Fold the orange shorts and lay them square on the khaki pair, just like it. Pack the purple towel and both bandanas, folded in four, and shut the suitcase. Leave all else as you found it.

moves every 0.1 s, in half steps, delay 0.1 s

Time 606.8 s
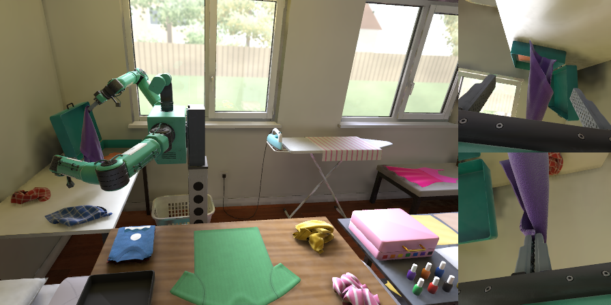C521 R288588632424564489515500401002e335546730 L308649550484550585402501482110e397608459

hold
hold
hold
hold
hold
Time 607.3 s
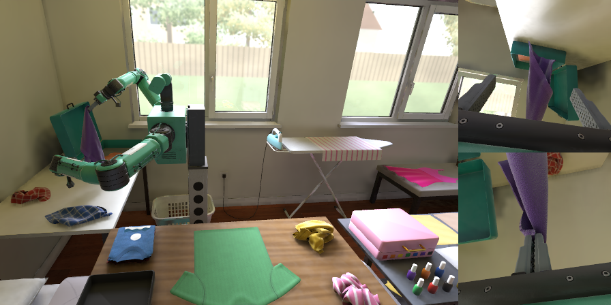C521 R288588632424564489515500401002e335546730 L308649550484550585402501482110e397608459

hold
hold
hold
hold
hold
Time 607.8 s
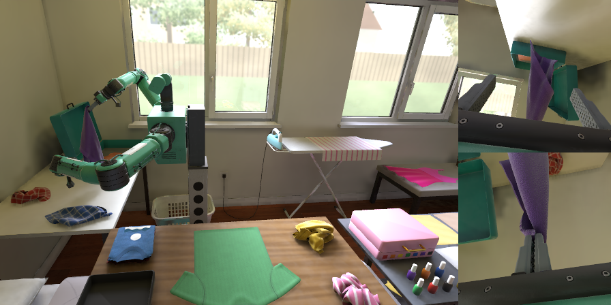C521 R288588632424564489515500401002e335546730 L308649550484550585402501482110e397608459

hold
hold
hold
hold
hold
hold
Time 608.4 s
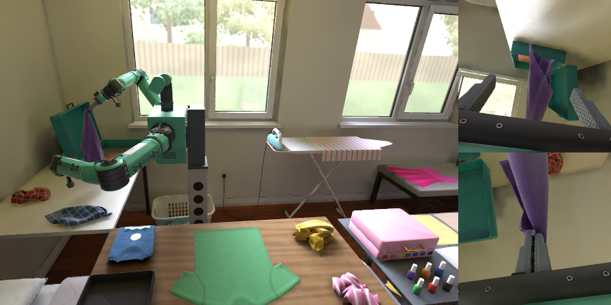C521 R288588632424564489515500401002e335546730 L308649550484550585402501482110e397608459

L487508530500500500492
L471518557500500500484
L462524571500502500500e420502521
L460524569500502502492
L462522569
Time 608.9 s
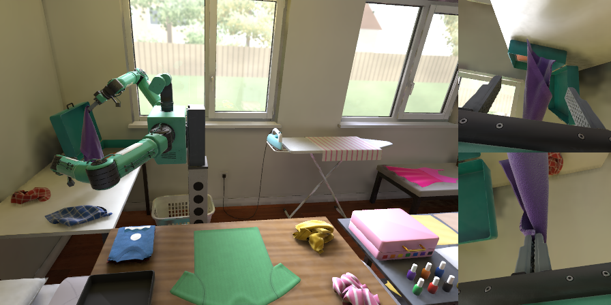C521 R288588632424564489515501401002e335546730 L302653561485550585402501483086e387609461

L464522570500500500493
L464522568
L463524567500502500492e426512539
L463524567e430510540
L463524567500500502492e431510544
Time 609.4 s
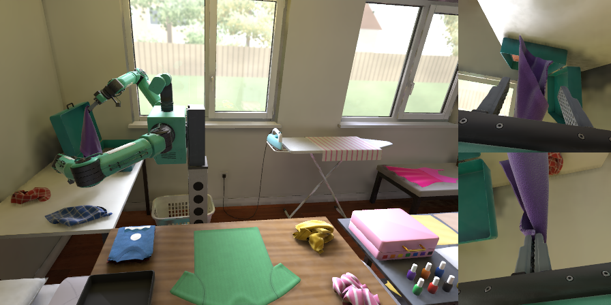C521 R288587632424564489515501401002e335546730 L291660578487550586401501484071e368612469

L464524568500500502500e434516547
R504496501 L464522568500502502492e436514549
L464522568e437518554
L465522564e446518549
L479512540e466512533
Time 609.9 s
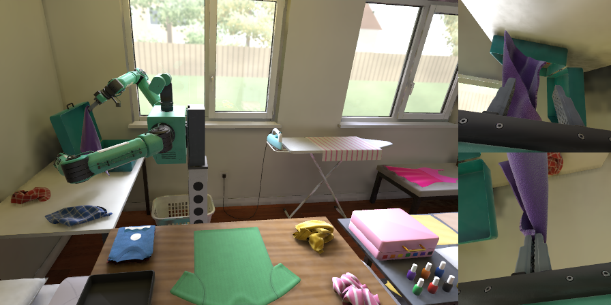C521 R288588632424564489515500401002e335546730 L282666594487550586401500485055e351615482

Le487504513
hold
hold
hold
hold
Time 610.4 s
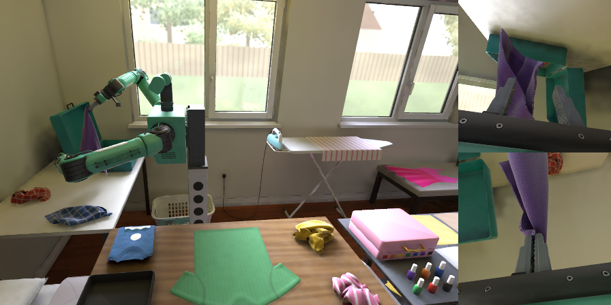C521 R288587632424564489515500401002e335546730 L279668599487550585401500485055e347616486

hold
hold
hold
L500506516500500500497
L497512532
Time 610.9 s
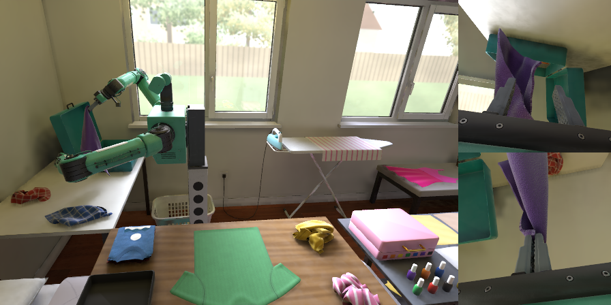C521 R288587632424564489515500401002e335546730 L279668599487550585401500485054e347616486

L496516538
L494516538
L495518540e475514531
L497520540e474514533
L497522540500500500497e477514532
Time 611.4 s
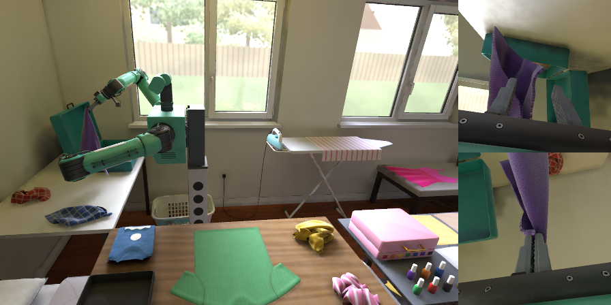C521 R288587632424564489515500401002e335546730 L277673609487550585401500485052e341619492

L498520538e479514530
L499512524e485512523
Le494508511
hold
L502498498502500500488
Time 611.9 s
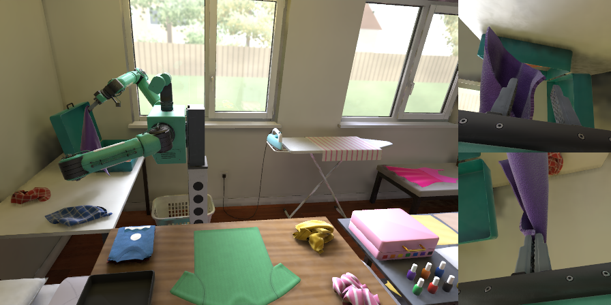C521 R288587632424564489515500401002e335545730 L276677616487550585401500485049e337621498

hold
L502498500500500500500
L502496500
L502498500500500500488
hold
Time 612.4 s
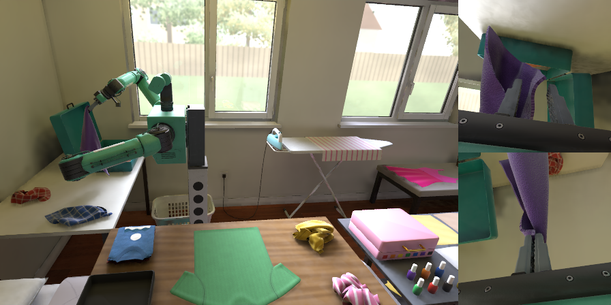C521 R288587632424564489515500401002e335545730 L276677616487550586401500485027e337622498

L502498498
hold
L502498500500500500487
hold
hold
hold
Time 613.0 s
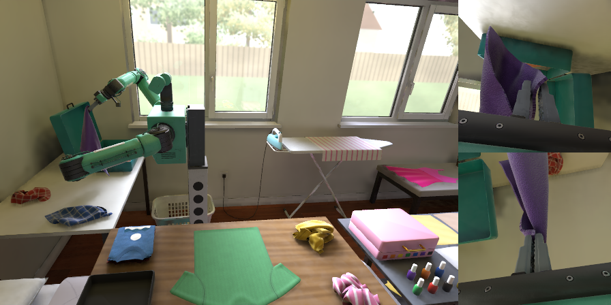C521 R288587632424564489515500401002e335545730 L276677615487550586401501485012e337622498

L502498498500500500494
L502498498500500500494
hold
hold
hold
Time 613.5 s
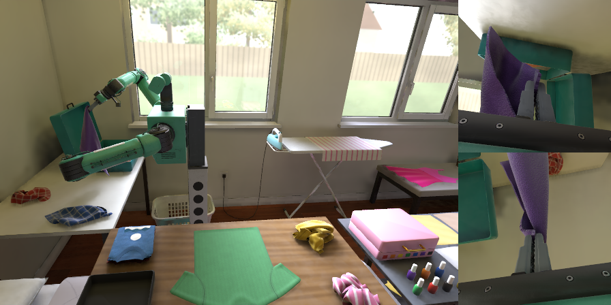C521 R288587632424564489515500401002e335545730 L276677615488550586401501485004e337622498

hold
hold
hold
hold
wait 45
R501512513500492498500 L497490477496500501500e504484491
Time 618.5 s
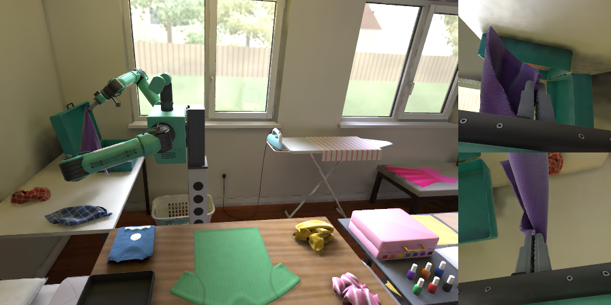C521 R288587632424564489515500401002e335545730 L276677615488550586401501485004e337622498

R501524525501484494500 L490480451494500501500e511472480
R501530533500482492500 L485476439492500500500
R501532531502482492500 L485478439492500500500
R502532529502480492500 L485478439492500500500
R502530529502480492500 L487476438490500498500
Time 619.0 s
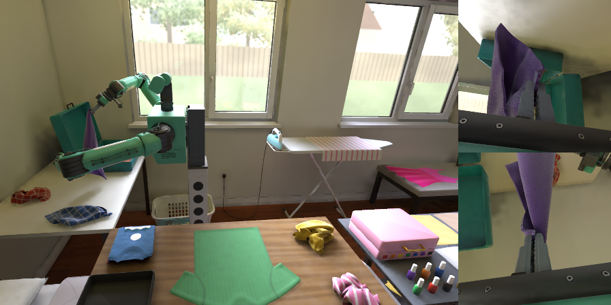C521 R287595638430568479528500404002e336554740 L273672602487555583401499485004e340616493

R500530529504478491500 L498464442488500497500e517456477
R497528530506476489500 L512452445486500499500e518440475
R497528530507474487500 L518444447484500498500e521434478
R499528533507474487500 L520444447484502498500
R499530533507474487500 L518442447484502498500
